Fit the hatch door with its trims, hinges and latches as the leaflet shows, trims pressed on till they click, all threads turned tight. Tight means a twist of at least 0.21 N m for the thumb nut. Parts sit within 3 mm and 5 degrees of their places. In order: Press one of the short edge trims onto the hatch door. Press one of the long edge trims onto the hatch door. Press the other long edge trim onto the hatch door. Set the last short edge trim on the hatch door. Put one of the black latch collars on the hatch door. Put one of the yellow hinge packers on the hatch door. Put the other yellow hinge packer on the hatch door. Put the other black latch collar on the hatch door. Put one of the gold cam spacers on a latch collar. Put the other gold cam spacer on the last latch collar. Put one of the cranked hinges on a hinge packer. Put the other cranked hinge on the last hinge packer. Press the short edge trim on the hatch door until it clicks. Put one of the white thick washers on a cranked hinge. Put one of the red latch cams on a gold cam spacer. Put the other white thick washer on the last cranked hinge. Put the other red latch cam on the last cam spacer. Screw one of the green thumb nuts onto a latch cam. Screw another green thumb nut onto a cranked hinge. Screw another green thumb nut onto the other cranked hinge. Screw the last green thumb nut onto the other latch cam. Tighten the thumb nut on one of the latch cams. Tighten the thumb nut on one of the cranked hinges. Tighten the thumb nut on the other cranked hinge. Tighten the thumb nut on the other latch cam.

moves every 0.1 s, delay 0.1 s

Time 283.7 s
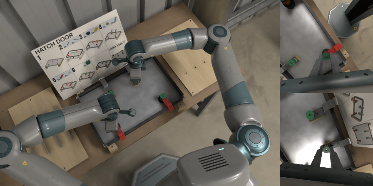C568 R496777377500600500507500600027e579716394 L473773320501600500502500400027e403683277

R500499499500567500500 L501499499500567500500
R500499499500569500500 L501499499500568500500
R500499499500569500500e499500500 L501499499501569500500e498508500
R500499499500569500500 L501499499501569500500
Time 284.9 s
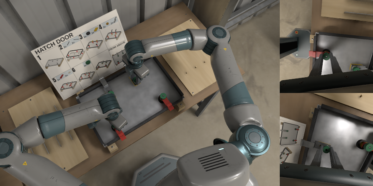C568 R496777377500600500549500413027e578718394 L473773320500600500443500582027e401691278

R500499499500569500500 L500499499500569499500
R500499499500569500500 L500499499500569499500e498507499
R501499499500569500500 L500499499500569499500
R501499499500569500500e499500500 L500499499500569499500e499505499
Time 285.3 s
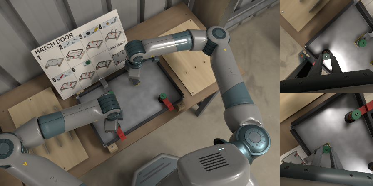C568 R496777377500600500469500405027e578719394 L473773320500600500522500598027e400693278

R501499499500569500500 L500499499500569499500
R501499499500569500500 L500498499500569500500
R500499499500569500500 L500498499500569500500e499507500
R500499498500568500500 L500498499500569500500
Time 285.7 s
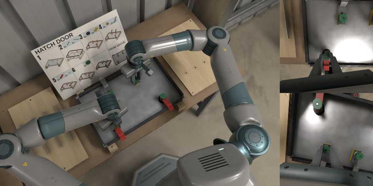C568 R496777377500600500409500459027e579720394 L473773320500600500587500549027e400695278

R500499498500568500500 L500498499500568500500e498505499
R500498498499569500500 L500498499500568499500
R500498498499569500500 L500498499500569499500e499505499
R500498499499569500500 L500498499500569500500
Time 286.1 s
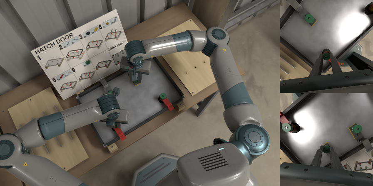C568 R496777377500600500408500539027e578721394 L473773320500600500595500470027e400697278

R500498499499565500500 L500498499500565500500
R500498499500546500500 L501498499500546499500
R500498499500524500500
L501498499500508500500
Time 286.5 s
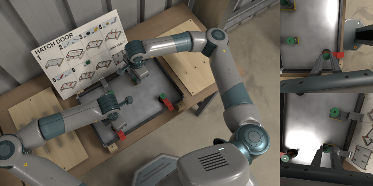C568 R496777377500600500446500584027e578722394 L473773320500600500562500421027e400699278

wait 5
L501497499
hold
hold
R500498499500500500514 L501497499500500500514
hold
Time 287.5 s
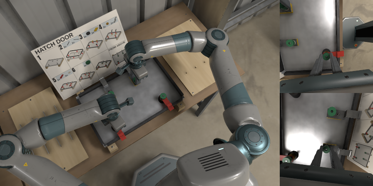C568 R496777377500600500448500585035e578722394 L473773320500600500560500420027e400699278

hold
hold
R501500499500487500500 L500500500500488500500e499499499
R501500499500465500500 L500500500500466500500
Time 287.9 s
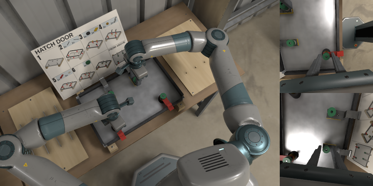C568 R495777377500600500445500583041e578722394 L473773320500600500563500422041e400698278

R501499499500446500500 L501499499500446500500e501495500
R501499499500436500500 L501499499500435500500
R501499499500432500500 L501499499500432500500e500494499
R501499499500431501500 L500499499500431500500
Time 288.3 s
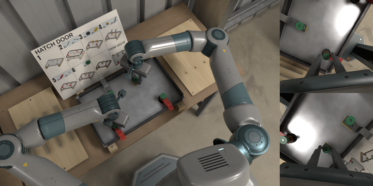C568 R496777377500600500404500528041e578721394 L473773320500600500598500481041e400697278

R501499499500431501500 L500499499500431500500
R501499499500431501500 L501499499500431500500e499496499
R500499499501431500500 L501499499500431500500
R500499499501431500500 L501499499500432500500e501494500
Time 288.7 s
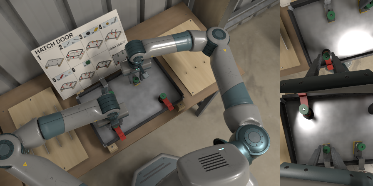C568 R496777377500600499410499457041e579720394 L473773320500600500586500551041e400695278

R500499499500431500500 L501500499500432500500
R500499499500432500500e500495500 L501499499500431500500e500495499
R501499499500432500500 L501499499500431500500
R501499499500431501500 L501499499500431500500e500494499
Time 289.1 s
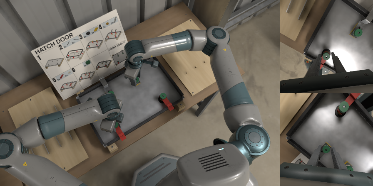C568 R496777377500600500480500402041e578718394 L473773320500600500510500599041e401693278

R501499499500431501500 L500500499500431500500
R500499499500431501500 L500499499500431500500e501493499
R500499499500431500500 L501499499500432500500
R500499499501431500500 L501499499500432500500
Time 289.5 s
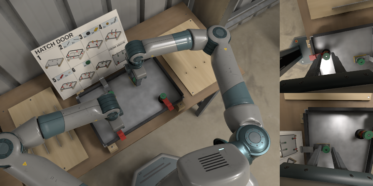C568 R496777377499600500550500414041e579718394 L473773320500600500442500581041e401691278

R501499499501431500500 L501500499500431500500e501496500
R501499499500431500500 L500499499500431500500
R501499500500432500500 L500499499500431500500e502492499
R501499500500432500500 L501499499500431500500
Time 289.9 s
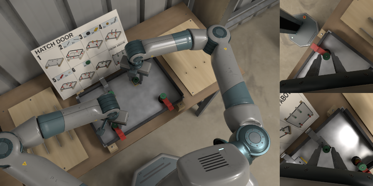C568 R496777377500600500599500489041e579717394 L473773320501600500400501502041e401688277

R501499499500431500500 L501499499500431500500
R501499499500431500500 L501499499500432501500e502493501
R500500499500431500500 L500499500500432501500
R500500499501431500500 L501499500500431500500
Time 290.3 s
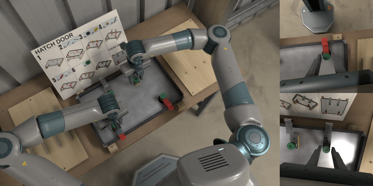C568 R496777377500600499575501566041e579717394 L473773320500600500431500428041e402685277

R501499499501431501500 L501500499500431500500e501495500
R501499499500431501500 L500500499500431500500
R501499499500444500500 L500499499500444500500e503493501
R500499499500466500500 L501499499500466500500
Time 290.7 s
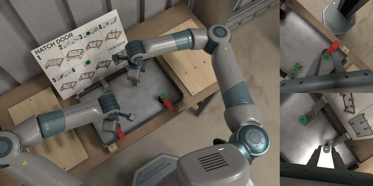C568 R496777377499600500513501599041e579717394 L473773320500600500496500400041e403684277

R500499499
L501500499500496500500
R501499499500499500460 L500499499500499500460
hold
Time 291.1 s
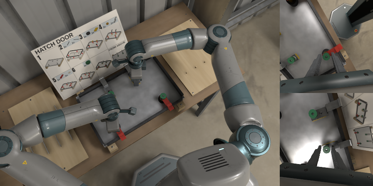C568 R496777377499600500493500600029e579716394 L473773320500600500516500401041e403683278

hold
hold
hold
hold
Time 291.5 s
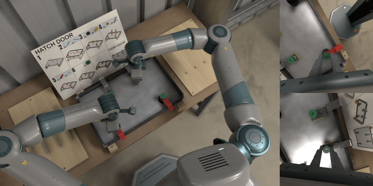C568 R496777377500600500492500600029e579716394 L473773320500600500516500401029e403683277

R501499499500513500500 L501499499500513500500
R501499499500535500500 L501499499500535500500
R501499499500554500500e498499500 L501499499500554500500e499507501
R501499499500565500500 L501499499500564500500
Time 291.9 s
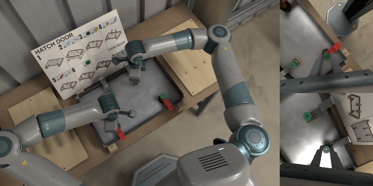C568 R496777377499600500516500599029e579716394 L473773320500600500493500400029e403683277

R501499499500568500500 L501499499500568500500
R501499498500569500500 L501499499500569500500e498509501
R501499498500569500500 L501499499500569500500
R501499498499569500500 L501499499500569500500e497508500
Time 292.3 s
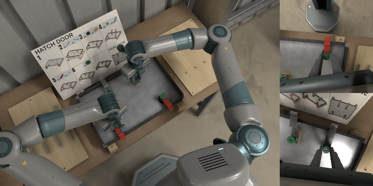C568 R496777377499600500583500556029e579716394 L473773320500600500423500437029e402686278

R501499498499569500500 L501499499501569500500
R501499498499568500500 L501499499501569500500e499506500
R500499498499568500500 L501499499501569500500
R500499498499569500500 L501499499500569500500
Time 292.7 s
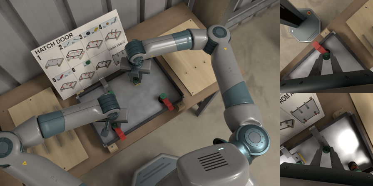C568 R496777377500600500597501477029e579717394 L473773320500600500401500514029e401688278

R500499498499569500500 L501499499500569500500
R500499498499569500500 L501499499500568500500e498507500
R500499498499569500500e500501500 L501499499500568500500
R500499498499569500500 L501499499500569500500
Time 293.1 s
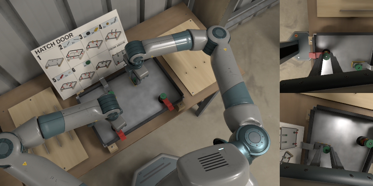C568 R496777377500600500540500408029e579718394 L473773320500600500452500588029e401691278

R500499498499569500500 L501499499500569500500
R500498499499569500500 L501499499500569500500e498507500
R500498499499569500500 L501499499500569500500
R500498499499569500500 L501499499500569500500
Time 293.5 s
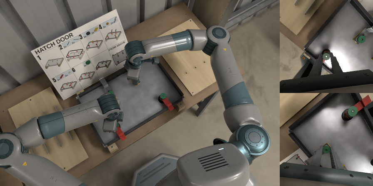C568 R496777377500600500459500409029e578719394 L473773320500600500532500595029e400693278

R500498499500569501500 L501499499500569500500e499505500
R500498499500569501500 L501499499500569500500
R500498499500569500500 L501498499500569500500
R500498499500569500500 L501498499500569500500e500507501
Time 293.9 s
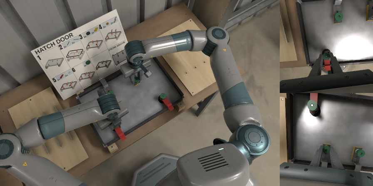C568 R496777377500600500409500459029e578720394 L473773320500600500587500549029e400695278

R500498499500569500500 L501498499500569500500
R500498499500568500500 L501498499500569500500e499505500
R500498499500568500500 L501498499500569500500
R501498499500569500500 L501498499500569500500e499505500
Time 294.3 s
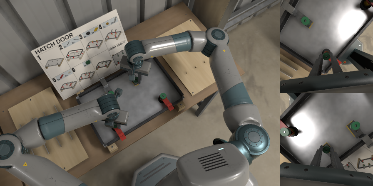C568 R496777377500600500408500539029e578721394 L473773320500600500595500469029e400697278

R501498499500557500500 L501498499500556500500
R501498499500535500500 L501498499500534500500
hold
hold
